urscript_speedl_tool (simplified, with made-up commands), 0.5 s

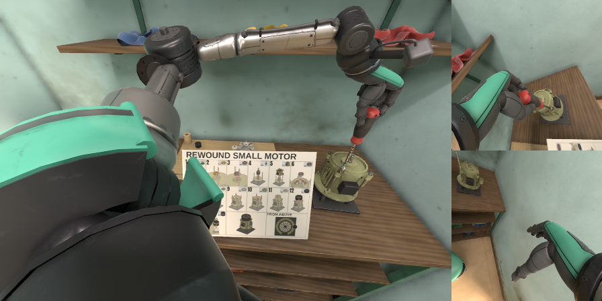R 420 106 -261, 0 100 0, 76 0 66, 96, tips 15 -12 123, 21 106 124, 4 106 125, -13 107 122, -28 104 102. L 352 193 361, 16 99 2, -96 16 -22, 14, tips 16 -27 124, 15 -67 125, 7 -45 63, -10 -43 56, -22 -42 51. Base. Head 57 39. Camera 586, 0 63 77, 100 1 0

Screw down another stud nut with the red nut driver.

right: speedl(in_tool([0.000, 0.000, 0.000, 0.00, 0.00, 0.00]), a=5)
right: rq_move(0)
right: set_thumb([0.000, 0.000, 0.000])
right: set_index([0.000, 0.000, 0.000])
right: set_middle([0.000, 0.000, 0.000])
right: set_ring([0.000, 0.000, 0.000])
right: set_little([0.000, 0.000, 0.000])
left: speedl(in_tool([-0.003, 0.000, 0.000, 0.14, -0.01, -2.04]), a=5)
left: rq_move(255)
left: set_thumb([0.000, 0.000, 0.000])
left: set_index([0.000, 0.000, 0.000])
left: set_middle([0.000, 0.000, 0.000])
left: set_ring([0.000, 0.000, 0.000])
left: set_little([0.000, 0.000, 0.000])
set_base([0.000, 0.000, 0.000])
set_head([0.00, 0.00])
